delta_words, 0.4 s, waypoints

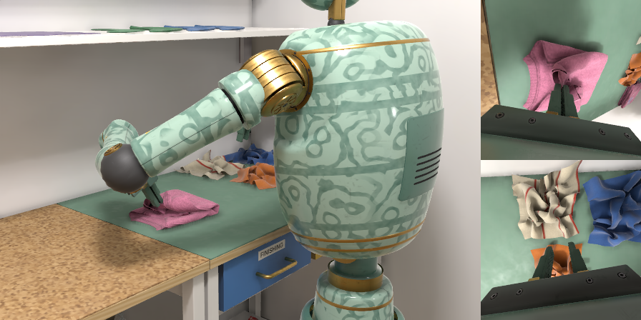R 9 389 1875, -18 98 11, 48 -1 88, 30. L -214 459 1411, 34 85 40, 59 -52 61, 3. Base. Camera 1312, 0 24 97, 100 0 0

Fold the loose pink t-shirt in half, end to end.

R right 0 L left 4 down 1 near 6 tipright 1 open 2
